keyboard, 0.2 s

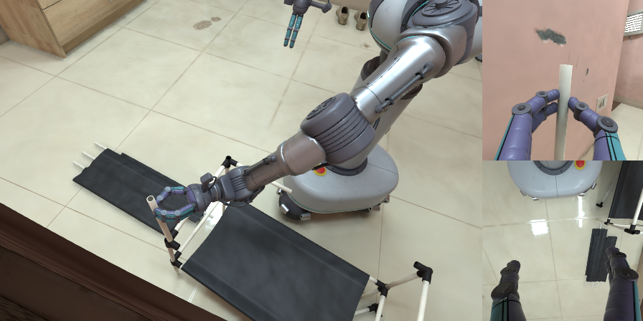R 169 356 672, 0 100 0, -37 0 -93, 83, tips 0 -50 96, 8 49 97, -8 49 97. L -109 439 205, -88 -17 -43, -45 4 89, 6, tips 0 10 96, 8 -8 97, -8 -8 96. Camera 1001, 7 81 58, 100 -8 0

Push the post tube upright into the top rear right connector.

L> d7 f4 s2 i2 q1 j4 x6
